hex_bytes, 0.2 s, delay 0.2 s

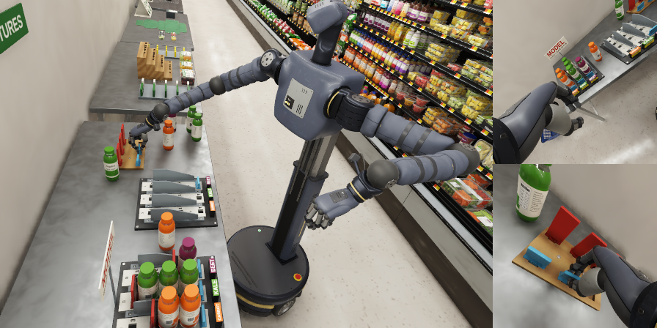R -382 879 1225, 0 100 0, -98 0 -20, 3, tips 15 37 124, 24 54 126, 6 56 125, -10 40 63, -21 39 57. L 302 603 589, 1 100 0, 99 -1 16, 18, tips 15 -30 124, 24 -64 125, 6 -63 125, -10 -41 66, -21 -39 59. Base. Camera 921, 9 59 80, 99 -16 0

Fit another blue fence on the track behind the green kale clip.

8817A75F4800800800FFF8008008008008008007FD7FF7F48018007E97F97FF7ED800800800800800800CF4800800800800800800800800800800800800800800800800800800
